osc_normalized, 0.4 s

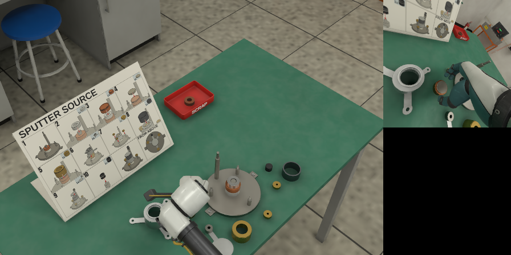R 576 -301 47, 0 0 -100, 71 -70 0, 54, tips 15 12 124, 24 82 125, 6 82 125, -10 40 66, -22 39 59. Base. Camera 35 178 1166, 50 -45 -74, -68 -73 -1

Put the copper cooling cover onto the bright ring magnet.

[0.009, 0.005, -0.134, 0.000, 0.000, 0.000, 0.06, 0.000, 0.032, 0.000, 0.000, -0.029, 0.000, 0.000, -0.026, 0.000, 0.000, 0.000, 0.000, 0.000, 0.000, 0.000, 0.000, 0.000, 0.000]
